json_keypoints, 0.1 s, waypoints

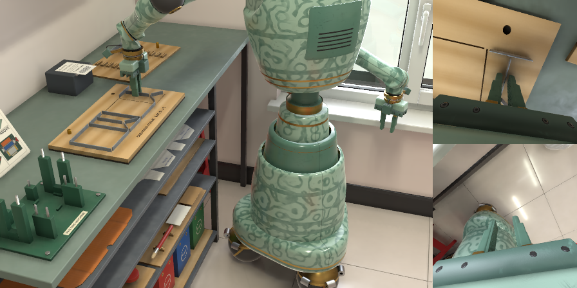R 3 -377 549, 1 1 -100, -87 -50 -1, 30. L 125 557 831, 0 0 -100, 76 -65 0, 12. Base. Camera -1539 921 1652, 80 -31 -52, -37 -93 -2
{"right": {"points": [1.9, -378.6, 669.0, 24.5, -364.6, 549.3, -18.9, -389.6, 548.7]}, "left": {"points": [125.2, 556.7, 951.3, 137.2, 546.2, 831.3, 113.0, 567.0, 831.3]}, "base": [0.0, 0.0, 0.000]}

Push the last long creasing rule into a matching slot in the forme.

{"right": {"points": [3.2, -378.8, 669.7, 25.0, -364.8, 549.9, -18.3, -390.1, 549.5]}, "left": {"points": [126.3, 556.5, 964.9, 138.4, 545.9, 844.9, 114.2, 566.7, 844.9]}, "base": [-0.1, -0.1, 0.000]}
